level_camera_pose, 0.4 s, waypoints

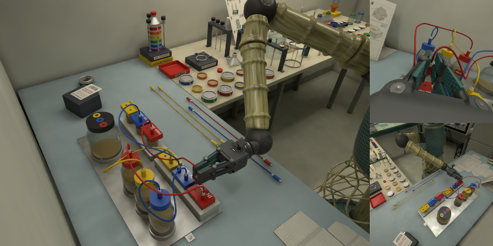R 50 597 518, -82 1 -57, -57 -1 82, 11. Camera 737, 1 63 78, 100 -1 0
R513649379418501443443499582011

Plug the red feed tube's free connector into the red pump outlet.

R512651380418501443443499582000
